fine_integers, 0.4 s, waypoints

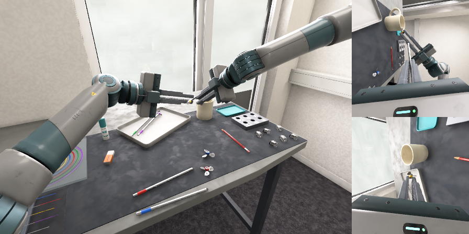R 712 -305 131, 76 3 -65, -64 25 -73, 11. L 628 -179 192, -17 -95 -27, 9 -29 95, 7. Camera 197 164 409, 74 -49 -46, -57 -82 -3
71223,-30510,13053,-14639,18574,-6367,1059,62815,-17906,19221,18500,-282,-2198,680

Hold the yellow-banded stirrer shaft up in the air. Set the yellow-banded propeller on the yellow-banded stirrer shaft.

70956,-28502,14545,-16760,16316,-7974,0,62943,-19650,20826,17383,3899,-3781,0
